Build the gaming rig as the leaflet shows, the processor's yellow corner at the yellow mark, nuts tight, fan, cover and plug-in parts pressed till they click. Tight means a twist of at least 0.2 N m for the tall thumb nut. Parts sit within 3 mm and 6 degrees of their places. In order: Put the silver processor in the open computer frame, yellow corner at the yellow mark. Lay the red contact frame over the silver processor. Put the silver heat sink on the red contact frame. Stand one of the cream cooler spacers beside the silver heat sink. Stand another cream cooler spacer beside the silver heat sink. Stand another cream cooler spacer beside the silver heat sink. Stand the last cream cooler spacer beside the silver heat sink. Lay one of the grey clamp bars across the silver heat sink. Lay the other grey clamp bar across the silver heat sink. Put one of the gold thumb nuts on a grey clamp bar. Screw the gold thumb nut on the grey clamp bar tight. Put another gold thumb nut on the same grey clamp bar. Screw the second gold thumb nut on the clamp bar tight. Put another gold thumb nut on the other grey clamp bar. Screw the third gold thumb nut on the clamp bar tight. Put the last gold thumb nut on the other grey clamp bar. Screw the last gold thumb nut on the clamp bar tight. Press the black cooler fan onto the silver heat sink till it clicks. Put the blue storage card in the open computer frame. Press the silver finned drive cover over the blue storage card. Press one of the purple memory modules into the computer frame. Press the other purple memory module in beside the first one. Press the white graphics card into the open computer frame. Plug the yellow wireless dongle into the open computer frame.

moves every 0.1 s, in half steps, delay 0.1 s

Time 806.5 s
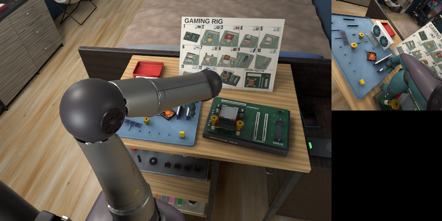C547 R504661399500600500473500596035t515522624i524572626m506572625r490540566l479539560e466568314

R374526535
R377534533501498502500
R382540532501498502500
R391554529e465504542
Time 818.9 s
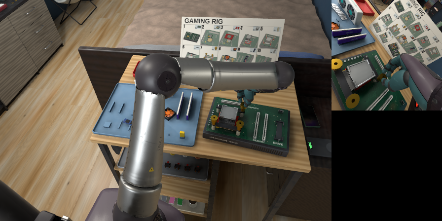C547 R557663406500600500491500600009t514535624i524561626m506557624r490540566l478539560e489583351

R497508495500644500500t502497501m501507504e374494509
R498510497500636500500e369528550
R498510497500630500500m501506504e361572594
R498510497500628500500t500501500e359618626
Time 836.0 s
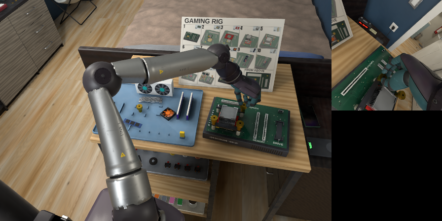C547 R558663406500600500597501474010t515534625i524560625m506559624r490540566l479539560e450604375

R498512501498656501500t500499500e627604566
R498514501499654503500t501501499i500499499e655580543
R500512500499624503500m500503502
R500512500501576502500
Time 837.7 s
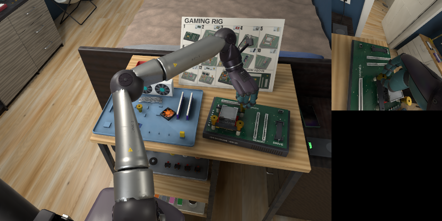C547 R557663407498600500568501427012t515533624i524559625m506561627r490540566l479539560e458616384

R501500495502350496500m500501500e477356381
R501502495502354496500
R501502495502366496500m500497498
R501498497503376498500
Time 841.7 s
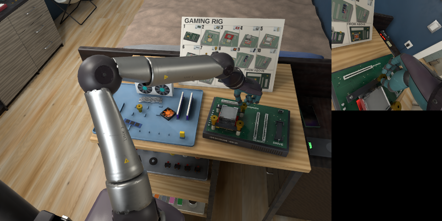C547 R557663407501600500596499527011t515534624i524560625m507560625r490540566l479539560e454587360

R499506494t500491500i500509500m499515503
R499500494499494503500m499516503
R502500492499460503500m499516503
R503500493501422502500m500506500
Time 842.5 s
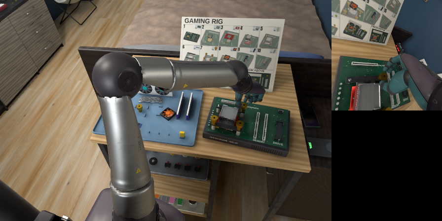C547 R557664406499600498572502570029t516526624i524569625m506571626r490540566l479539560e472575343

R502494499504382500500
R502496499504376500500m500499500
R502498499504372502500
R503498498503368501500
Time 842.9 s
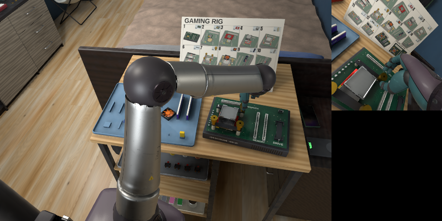C547 R557664406500600498513502599029t515525625i524569625m506569625r490540566l479539560e488576338

R503500498502380503500
R502502496501418502500
R500508496
R498510497501488502500
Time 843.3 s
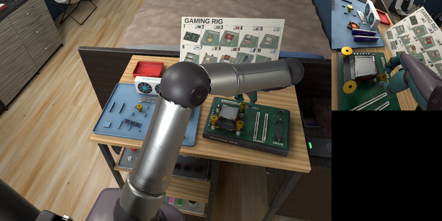C547 R558664406501600500447501585029t515525625i524569625m506569625r490540566l479539560e503584343

R498514497
R499514498
R499514498
hold
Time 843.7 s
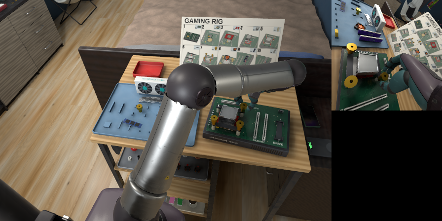C547 R558666406500600500443500582029t515525625i524569625m506569625r490540566l479539560e505585343

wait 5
R497498499
hold
hold
hold
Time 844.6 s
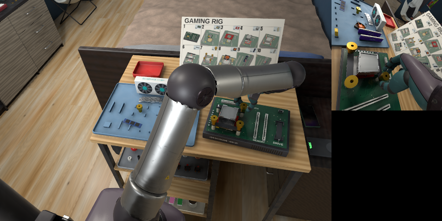C547 R557667406500600500443500582029t515525625i524569625m506569625r490540566l479539560e505585344

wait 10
Rt500504499i500499500m500498500
Rt500512499i500489500m500488500
hold
R499498498t501501500i500499500m500500499
Rt502513495i499499498m500497496r500500498l500500498
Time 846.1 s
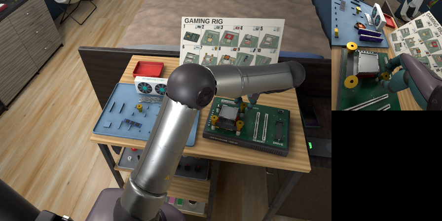C547 R557667406500600500443500582018t514529625i524562626m506562627r490540566l479539560e505585344

Rt504527488i498492495m499491493r500500497
Rt505536482i497485493m499485492l501500497
Rt505533484m499485493r500500497
Rt505534484i498483494m500484493r500500497l501501497
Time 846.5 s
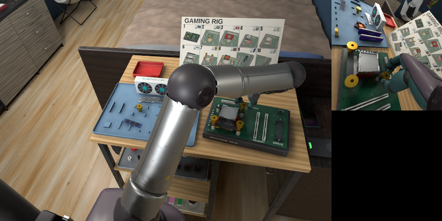C547 R558668406500600500443500582016t514533623i523564624m506563624r490540564l479539558e505585344

R497496499500512500500r500500497e486494504
R496496500500528500500r500500497l500500498
R496496500500544500500r500500497l500500498
R496496500500552500500
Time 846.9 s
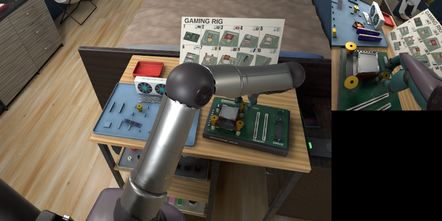C547 R558667406500600500447500585015t514533623i524563624m507563624r490540560l479540555e504584344

R497496499500554500500t508534484m498483493r500501498l500501498
R497496499502556499500
R497496499502556499500
R497496499502556499500t510534484m499483492r499501499l500501498
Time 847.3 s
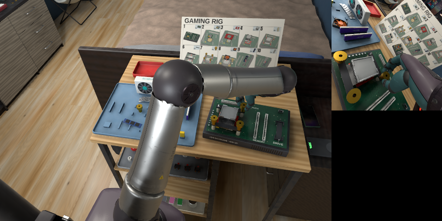C547 R557667406499600500475500597015t511533623i525562624m507563624r491541558l479541552e497580341

R498496501500554500500
R498496501500554500500
R497496499500542500500r500501499
Rt511535483
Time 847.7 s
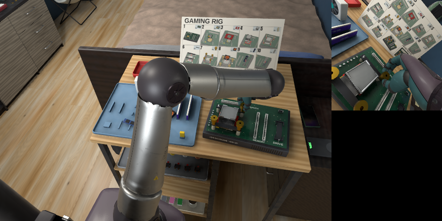C547 R557667406499600500506500600015t511533623i525561624m507563625r490541557l478542551e491577339

R497496499500512500500
hold
Rt513535483m498482491r500501500
hold
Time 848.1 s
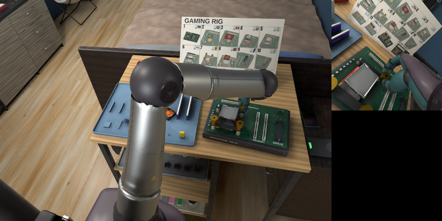C547 R557667406499600500517500599015t511533623i525561624m508564625r490542556l478542551e488576338

hold
hold
Rt508534483i497487495
Rt504531485i497488496m498482492
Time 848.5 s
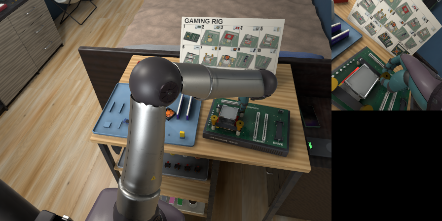C547 R557667406499600500517500599014t519534623i524561624m507564624r490543556l478542551e488576338

Rt504533483i497487495m498481491
hold
Rt503533483
Rt503533484
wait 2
Rt501523491i498491497m498487495
Rt500505498i500498499m499497499
Rt500499500i500502500m500501500
Rt500497500i500504500m501503500
Rt500494500i500506500m501505500r500500501l500500501
Rt498493500i500507501m500506500r500499502l500498504
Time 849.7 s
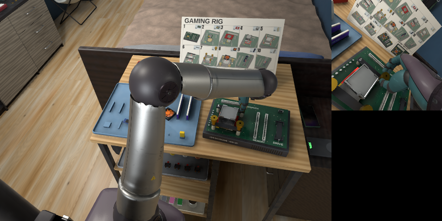C547 R557667406500600500517500598020t519530624i524564624m508566625r490543556l478542551e488576338

Rt497494500i500503501m499502500r500498506l501497504
Rt497498501r500499504l500499504
R499500498500490500500l500500502
R502500499500464500500r500498503l500500502
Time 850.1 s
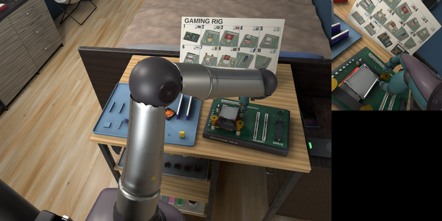C547 R557667406500600500517500599030t516524624i524568625m507569625r490541561l478540555e488576338

R502500499500438500500i500501500r500498504
R503500498500420500500l501500502
R502498499502412499500r500500502e564536529
R502498499502410499500r500501501l500500502
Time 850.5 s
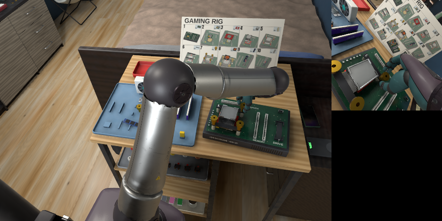C547 R557667406500600499483501599029t516525625i524569625m507569625r490539565l479539557e494578340

R501498497500418500500
R501500497500446500500
R501500497501474502500l501500501
R499498498501492502500
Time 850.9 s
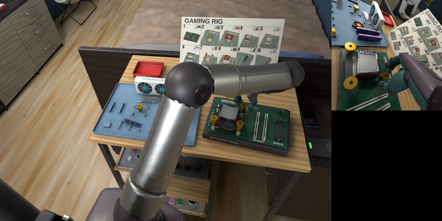C547 R558667406501600500444500583029t516525625i524569625m507569625r490540566l478539559e504585344

hold
R499498498
Rt499503500i500498500m499498501
Rt499512500i500488500m499489501
Rm500488500
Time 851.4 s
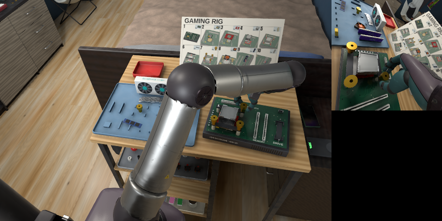C547 R558667406500600500442500582028t515525625i524569625m507569625r490540566l479539559e505585344

Rt501507498i499497499m500497498
Rt502519492i498495497m500494495r500500498l500500498
Rt504532485i497489494m499488492r500500497
Rt504535483i498484494m499484492l500500497
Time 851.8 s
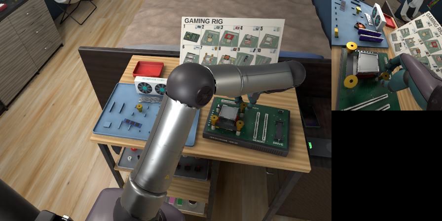C547 R558667406500600500442500582018t515531624i524563625m506564625r490540565l479539559e505585344

Ri498484493r500500497
Rt504535483i497483493m499482492r500500497l501501498
R498496501500512500500r500500497l501501498
R498496501500530500500i497483494r500500497l500501498
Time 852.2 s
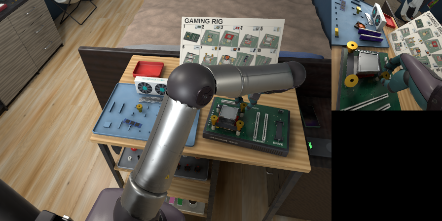C547 R558667406500600500443500582015t516533624i523562624m505563624r490540561l479540556e505585344

R498496501500544500500
R497496499500552500500t504535483m501484493r500501497l500500498
R497496499502554499500
R498496501502556499500l500501498
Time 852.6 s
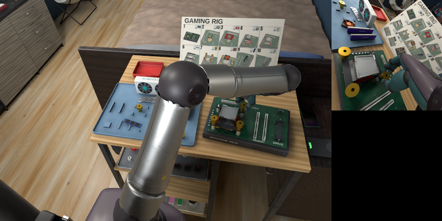C547 R557667406499600500464500593014t512533624i524562625m505562625r491541558l479541553e501582342

R498496501501556497500
R500496500499556498500t510535483m499483491r499501499l500501499
R500496500500554500500
R502496499500554500500t514535483i497486494m499482491r499501499l500500499
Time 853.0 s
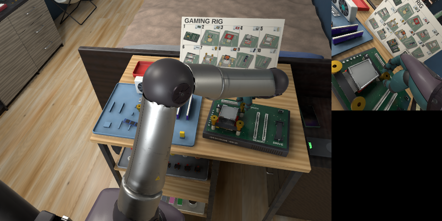C547 R557667406500600500494500600013t508534623i524560624m506563625r490542557l478542552e494578339

R502496499502542499500
R502496499501526497500t516535483r500501499
hold
hold
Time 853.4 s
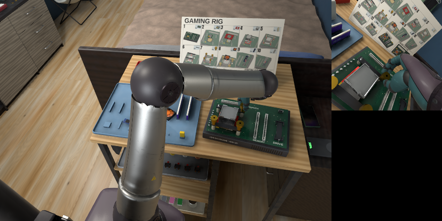C547 R557668406500600500516500599012t507534623i525559624m508564625r490542556l478542551e489576338

Rt518535482
R502496499500502500500
hold
R502496499t518536482i495486494m497481491
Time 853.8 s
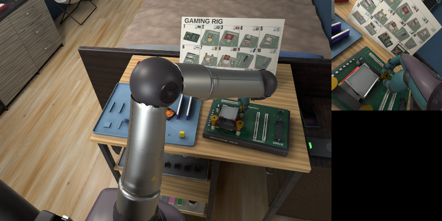C547 R557667406500600500516500599013t509534623i526559624m508564625r490543556l478542551e488576338

hold
hold
Rt516536481m501484492
hold
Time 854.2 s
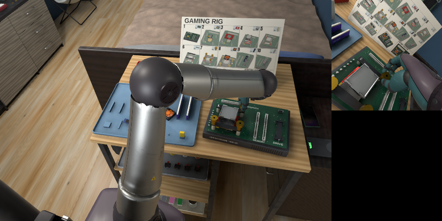C547 R557667406500600500516500599013t514533624i524561624m503562624r490543556l478542551e488576338

hold
hold
Rt510536482i497483493m502485493
hold
hold
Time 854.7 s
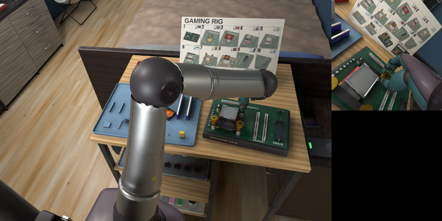C547 R557667406500600500516500599013t516533624i524561624m504562624r490543556l478542551e489576338

hold
Rt506525490i497489496m500489495
Rt501506498i499497499m500497499
Rt500499500i500502500m500501500
Rt500497500i500504500m500503500
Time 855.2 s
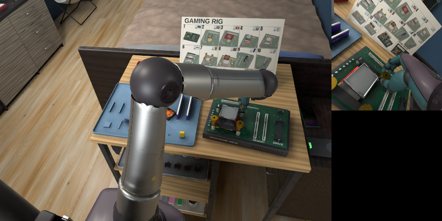C547 R557667406500600500517500599016t516532624i526561625m506563625r490543556l478542551e489576338

Rt501493500i500507500m500507500r500500501l500500501
Rt500493500i499507500m500508500r500500503l500499504
R499498498t499495500i498504501m500503501r500497505l500499503
Rt498499500r500498506l501498505
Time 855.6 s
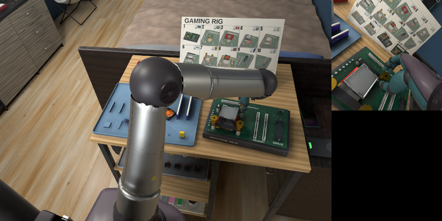C547 R557667406500600500517500599030t517524624i525569625m506570625r490542558l478541553e488576338

R499498498500492500500r500499503l500500503e502504508
R499498498500466500500i500499500r500500502l500500503e523512514
R501500497500438500500t500501500r500500502l500500502
R502500499500418500500
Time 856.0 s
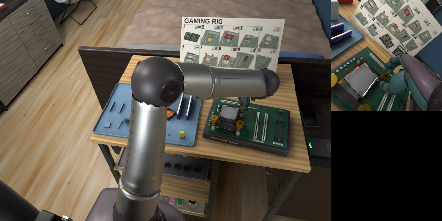C547 R557667406500600500507500600030t515524624i524569626m506569626r490540562l478540557e489576338

R502500499500412500500r500500502
R501500497500410500500r500500502l501500501
R501500497501418502500r500500502
R501498497501444502500
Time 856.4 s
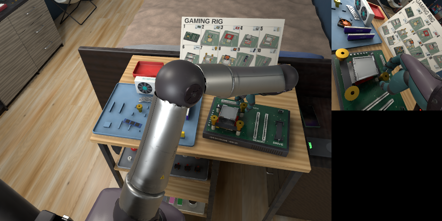C547 R557667406501600500458501591029t515525624i524569625m506569626r490540565l478540559e499581342

Rl500499501
hold
hold
hold
Rt500507500i500491500m501491500
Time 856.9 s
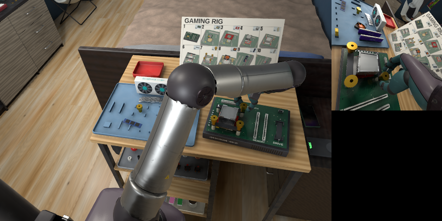C547 R558667406500600500442500582029t515525624i524569625m506569626r490540566l478539560e505585344

Rt500511500i500488500m501488500
Rt500511500i500494500m500494499
R499500498t500501499i499498499
Rt502516494i498491496m499492495r500500498l501500498
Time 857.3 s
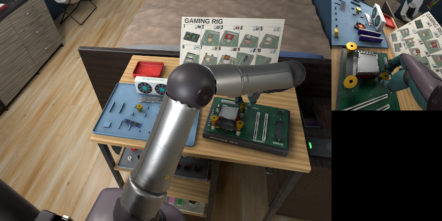C547 R557667406500600500442500582018t515530625i525563626m507563626r490540566l478539560e505585344

Rt503529487i497484493m499484492r500500497
Rt505536483i496480492m499482491l501501497
Rr500500497
R499498498500506500500t505535483m499482491r500500497l501500497
R500498500500522500500i497480492l500500498
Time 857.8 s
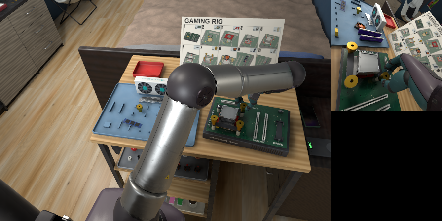C547 R557667406500600500442500582015t514532624i523562625m506561625r490540563l479540557e505585344

R500498500500538500500r500500497l500500498
R500498500500550500500l500500498
R500498500499554498500
R500498500499556498500t509535483r500501498l500501498e453476489
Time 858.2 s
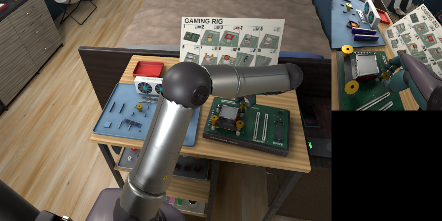C547 R557667406499600500456500590013t512532623i524561625m503560625r490540559l479540554e502583342

R499498498501556497500
R499496498502554499500
R496496498502554499500t511534483i496480491m502487493r500501499l500501499
R496496498500554500500
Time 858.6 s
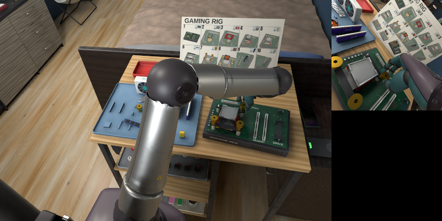C547 R558667406500600500487500599011t509533623i525561625m503558624r490541558l478541552e495579340

R496496498500550500500t514534484l500501499
R496496498500534500500t515533484i493481492m501485493r499501499
hold
Rt519532484i494480491r499501499
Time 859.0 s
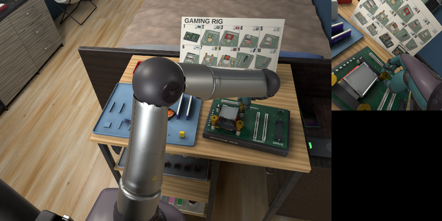C547 R557667406500600500515500599010t506535622i526560625m504560624r490542557l478542551e489576338

Ri497480491
hold
Rt521532484i496479491m501485493
hold
hold
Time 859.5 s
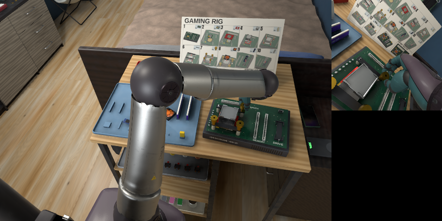C547 R557667406500600500516500599011t506535622i524561625m504559624r489542556l478542551e488576338

Rt522532484
hold
hold
hold
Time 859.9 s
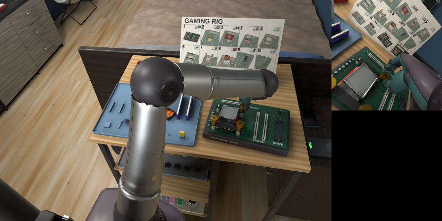C547 R558667406500600500516500599012t508534622i524562625m505559624r489542556l478542551e488576338

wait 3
Rt517530487i497480492m501488494
Rt510514496i498491497m501494498
Rt500499500i500501500m499500500
R495496499t500497500i499503500m499502500
Rt500496500i499504500m499504500
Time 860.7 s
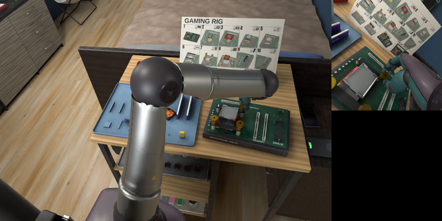C547 R558667406500600500517500599015t507532623i524564626m504561625r489542556l478542551e488576338

Rt504491501i499508500m501509500r500498502l500499501
Rt506491501m501510500r500498506l501498505
Rt506494501i500503500m502507500r500500505l500499503
Rt504499501i500499500m501501500r500500503l501499506
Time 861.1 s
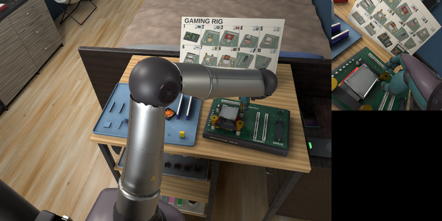C547 R557667406500600500517500599033t512524624i523572626m505570625r490540560l478540554e488576338

R501492497r500500502
R501482497
R499474498r500500502
R499472498r500500502l500500501
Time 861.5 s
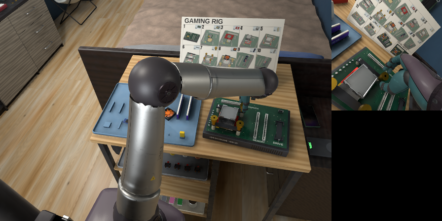C547 R557665406500600500517500599032t514524625i523570626m506570625r490541563l479540558e488576338

R499480498
Rr500500502
hold
hold
